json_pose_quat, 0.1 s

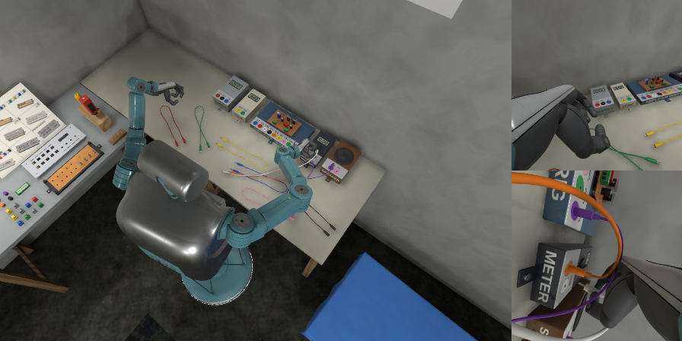R 641 -337 96, 23 -84 -49, 97 21 9, 0, tips 18 36 106, 19 56 108, 6 45 63. L 523 356 265, -1 -50 -87, -100 2 0, 9, tips 17 -30 106, 18 -64 108, 6 -43 74. Base. Camera -187 -461 1527, 38 22 -90, 45 -89 -3
{"right": {"position": [0.641, -0.337, 0.096], "rotation": [0.416, 0.558, 0.658, -0.287], "gripper": 0.000, "thumb": [0.018, 0.036, 0.106], "index": [0.019, 0.056, 0.108], "middle": [0.006, 0.045, 0.063]}, "left": {"position": [0.523, 0.356, 0.265], "rotation": [0.183, 0.675, -0.691, 0.180], "gripper": 0.009, "thumb": [0.017, -0.030, 0.106], "index": [0.018, -0.064, 0.108], "middle": [0.006, -0.043, 0.074]}, "base": [0.000, 0.000, 0.000]}

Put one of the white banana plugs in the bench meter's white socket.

{"right": {"position": [0.641, -0.336, 0.091], "rotation": [0.416, 0.558, 0.659, -0.284], "thumb": [0.018, 0.043, 0.102], "index": [0.020, 0.049, 0.104], "middle": [0.006, 0.045, 0.062]}, "left": {"position": [0.523, 0.355, 0.265], "thumb": [0.017, -0.029, 0.106], "index": [0.018, -0.064, 0.107]}}
